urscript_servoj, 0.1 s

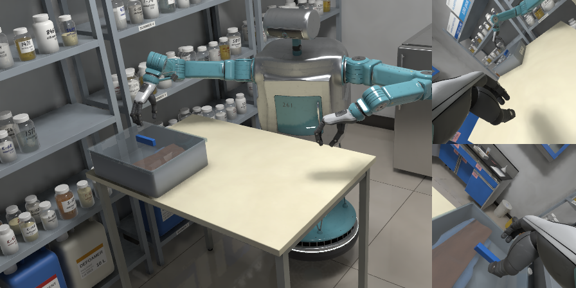R joints 126 77 -85 94 73 -82 35, 564 -497 218, 4 -2 -100, 94 -33 4, 60, tips 15 10 124, 21 84 125, 4 84 125. L joints 106 62 -83 104 127 -53 -44, 533 175 143, 8 -30 -95, -24 92 -31, 22, tips 15 -28 125, 21 -65 125, 4 -66 125. Torso joints 163. Base. Camera 2120 431 953, -83 -35 -44, -33 94 -12
servoj([2.1908, 1.3490, -1.4853, 1.6484, 1.2783, -1.4255, 0.6083]) # right
rq_move(96) # right
set_thumb([0.015, 0.010, 0.124]) # right
set_index([0.021, 0.084, 0.125]) # right
set_middle([0.004, 0.084, 0.125]) # right
servoj([1.8431, 1.0861, -1.4469, 1.8082, 2.2100, -0.9226, -0.7711]) # left
rq_move(196) # left
set_thumb([0.015, -0.028, 0.125]) # left
set_index([0.021, -0.065, 0.125]) # left
set_middle([0.004, -0.066, 0.125]) # left
set_torso([0.163])
set_base([0.000, 0.000, 0.0000])

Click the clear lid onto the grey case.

servoj([2.2126, 1.3730, -1.4570, 1.7427, 1.2868, -1.4584, 0.6343]) # right
rq_move(80) # right
set_thumb([0.015, 0.006, 0.124]) # right
set_index([0.021, 0.087, 0.125]) # right
set_middle([0.004, 0.087, 0.125]) # right
rq_move(197) # left
set_thumb([0.015, -0.029, 0.125]) # left
